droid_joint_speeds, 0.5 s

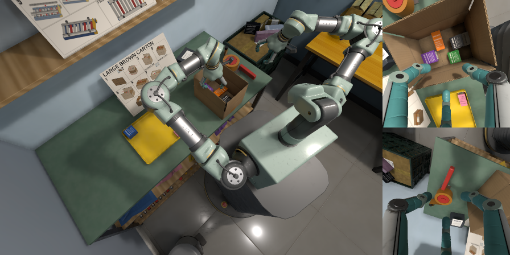R joints 141 66 -124 123 -112 95 114, 441 -343 1050, 35 0 -94, 0 100 0, 65, tips 0 -40 147, 35 20 147, -35 20 146. L joints 115 18 -94 103 -97 93 -103, 445 -13 1049, 6 -17 -98, -93 -36 0, 70, tips 0 44 147, 37 -21 147, -37 -21 147. Torso joints 307. Base. Camera 9 359 1782, 36 -18 -91, -54 -84 -5

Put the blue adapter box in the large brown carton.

[0.00, 0.01, 0.00, 0.00, 0.00, 0.00, -0.01, 0.54, 0.000, 0.000, 0.000, 0.000, 0.000, 0.000, 0.000, 0.000, 0.000, 0.07, 0.60, -0.18, 0.11, -0.15, 0.09, 0.19, 0.49, 0.000, 0.000, 0.000, 0.000, 0.000, 0.000, 0.000, 0.000, 0.000, 0.000, 0.000, 0.000, 0.000]
